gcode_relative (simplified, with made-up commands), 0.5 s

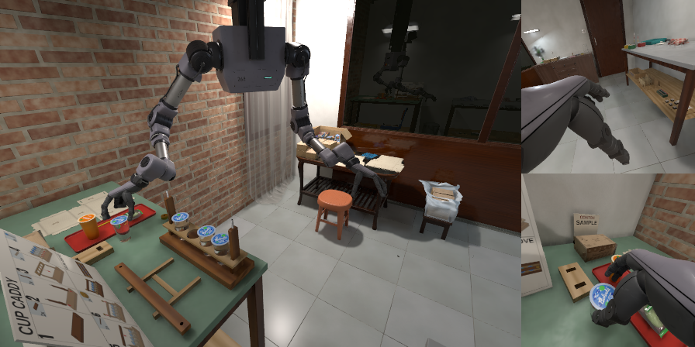R 267 -618 901, 35 -24 -91, -36 -93 10, 68, tips 15 6 124, 24 89 125, 5 88 125, -11 40 66, -27 38 59. L 458 353 874, 44 -22 -87, -75 -62 -23, 96, tips 15 12 123, 26 -105 124, 5 -106 125, -16 -106 122, -40 -102 103. Base. Camera 1137 -369 1380, -86 31 -40, 35 94 -3

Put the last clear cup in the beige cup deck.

T1 G91 G1 X0.1 Y0.5 Z-11.1 A0.0 B0.0 C0.0 S67.2
T1 M100 (thumb) 0.0 -2.9 0.0
T1 M100 (index) -0.2 -1.3 0.0
